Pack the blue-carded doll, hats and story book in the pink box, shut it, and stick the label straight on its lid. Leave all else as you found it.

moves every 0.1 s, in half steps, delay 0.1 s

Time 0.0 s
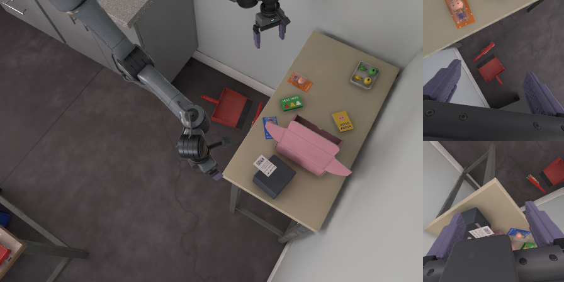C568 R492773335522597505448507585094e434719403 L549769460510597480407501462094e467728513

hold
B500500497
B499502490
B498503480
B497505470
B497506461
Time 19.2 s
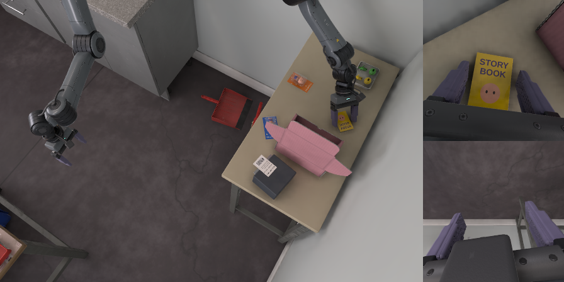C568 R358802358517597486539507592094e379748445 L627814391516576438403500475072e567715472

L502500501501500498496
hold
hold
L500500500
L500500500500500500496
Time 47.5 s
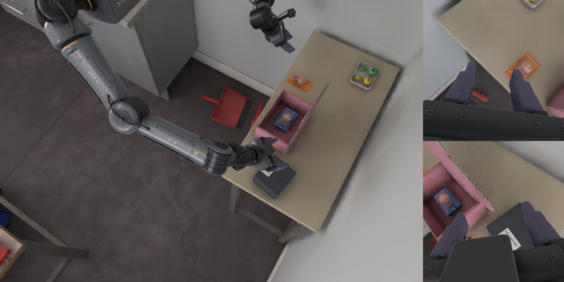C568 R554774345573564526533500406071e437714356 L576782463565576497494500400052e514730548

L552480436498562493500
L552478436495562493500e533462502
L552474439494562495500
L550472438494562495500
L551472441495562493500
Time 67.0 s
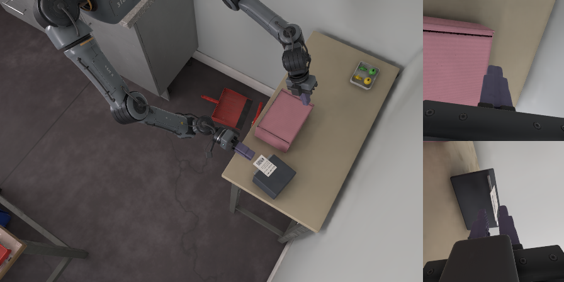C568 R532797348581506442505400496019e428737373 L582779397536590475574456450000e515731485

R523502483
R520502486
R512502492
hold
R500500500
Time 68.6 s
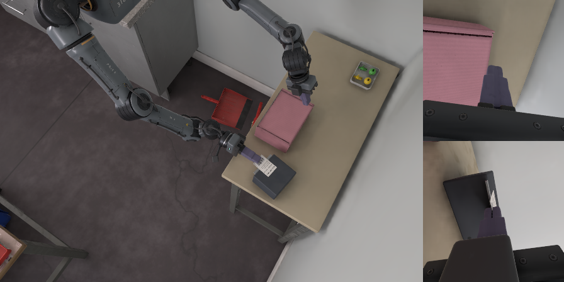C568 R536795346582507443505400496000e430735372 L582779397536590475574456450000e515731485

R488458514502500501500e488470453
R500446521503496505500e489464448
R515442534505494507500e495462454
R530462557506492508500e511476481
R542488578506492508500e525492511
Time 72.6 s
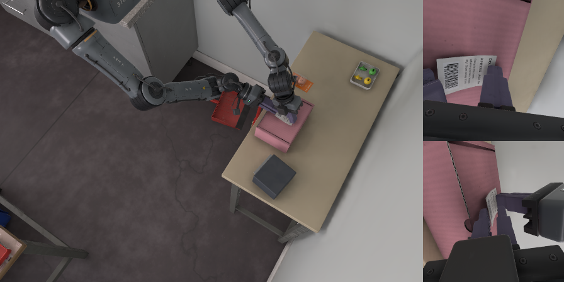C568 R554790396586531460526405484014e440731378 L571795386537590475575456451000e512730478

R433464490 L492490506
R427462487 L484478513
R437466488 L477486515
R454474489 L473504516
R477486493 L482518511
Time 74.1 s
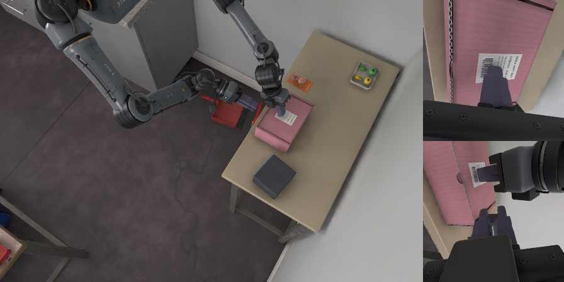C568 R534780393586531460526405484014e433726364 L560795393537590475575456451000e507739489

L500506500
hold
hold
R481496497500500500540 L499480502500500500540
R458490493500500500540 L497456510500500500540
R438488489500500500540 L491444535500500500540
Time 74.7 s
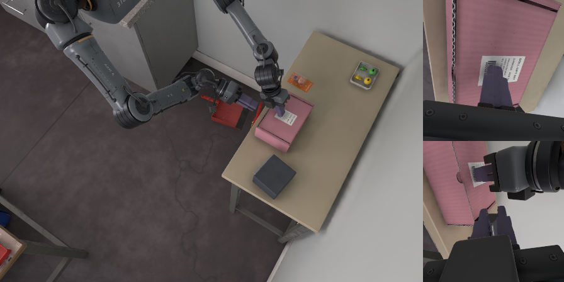C568 R530779393586531460526405483014e432725362 L560791394537590475575456451000e507740490

R427484487500500500540e460506476 L488450566502500501540
R421482488500500500540e440520478 L487458586502500501540
R424484488500502500537e431526483 L486466593500500500540
R439486488e437524491 L486468593500500500540
R460490492498500499500e449520496 L486466593500500500540
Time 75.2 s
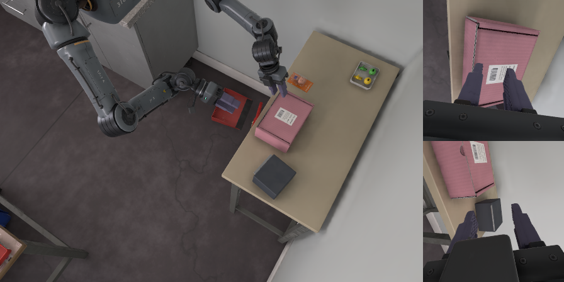C568 R512775390586532460527405483054e417729356 L557780414536590475575456450048e493750501

R480494496e470512498 L486466593
L486470590
R500500500 L487476573
L491484553
L497492529
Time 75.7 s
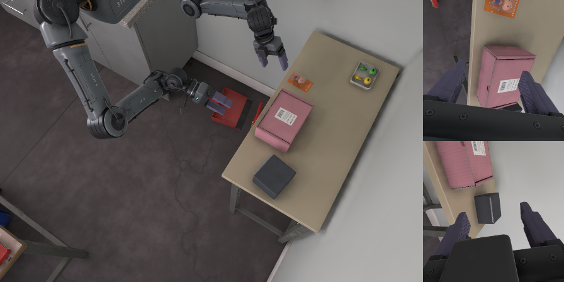C568 R508774389586531460526405484079e413731356 L553771438536590475575456451080e472755497

hold
hold
L500500500
hold
hold
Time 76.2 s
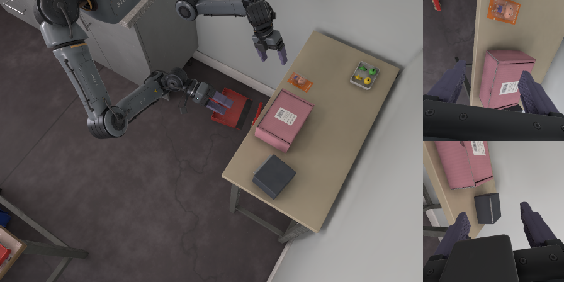C568 R508774389586531460526405484079e413731356 L553771439536590475575456450080e471755496

hold
hold
hold
hold
hold
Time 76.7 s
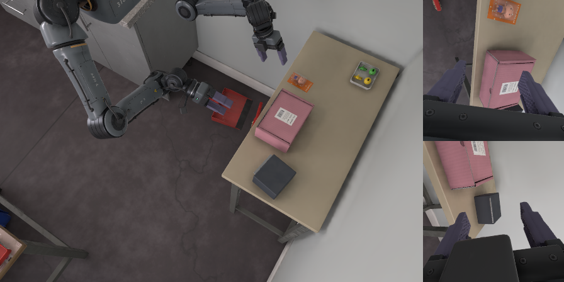C568 R508774389586531460526405484079e413731356 L553771439536590475575456450080e471755496

done
